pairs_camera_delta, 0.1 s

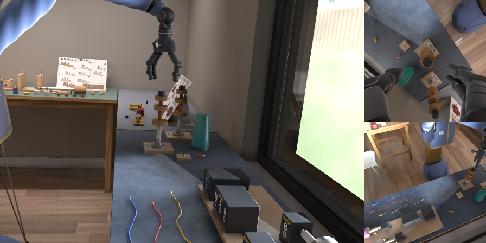R -83 -205 1696, -4 97 23, -83 -16 54, 104, tips 0 -64 176, 15 62 178, -15 62 178. Base. Camera 529, 7 -97 -22

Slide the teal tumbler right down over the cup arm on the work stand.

position x=+16 y=-6 z=+1 rotation rx=+0.5 ry=-24.9 rz=-10.2 grip=+1 thumb thumb_x=+0 thumb_y=+0 thumb_z=+0 index index_x=+0 index_y=+1 index_z=+0 middle middle_x=+0 middle_y=+0 middle_z=+0 | base forward=+0 left=+0 turn_left=+0.0
